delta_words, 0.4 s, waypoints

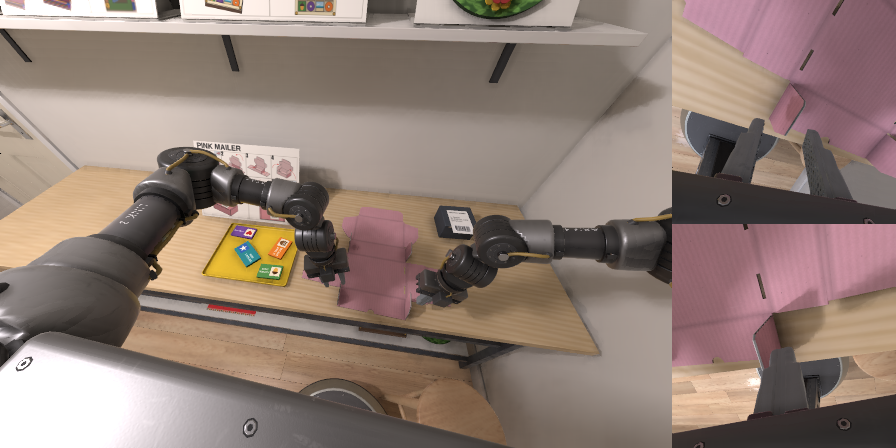R 243 622 258, -22 98 4, 96 22 -19, 0. L -5 598 305, 20 98 -3, 98 -20 8, 38. Base. Head 11 49. Camera 700, 0 75 66, 100 0 0

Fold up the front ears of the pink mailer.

R left 33 up 31 away 10 tipnear 6 cw 19 tipleft 2 open 40 L right 3 up 1 near 1 tipnear 5 ccw 28 tipleft 2 open 46 B500500500
